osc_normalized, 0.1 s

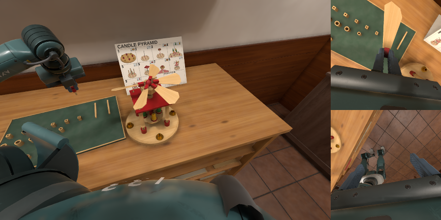R 386 -285 535, 0 0 -100, 0 -100 0, 110. L 346 514 251, 22 41 -88, 88 -47 0, 11. Base. Head 23 46. Camera 103 31 553, 64 27 -72, 39 -92 0

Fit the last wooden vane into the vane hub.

[0.000, 0.000, 0.000, 0.000, 0.000, 0.000, -1.00, 0.089, -0.136, 0.041, 0.003, 0.001, 0.030, 0.89, 0.000, 0.000, 0.000, 0.000, 0.000]
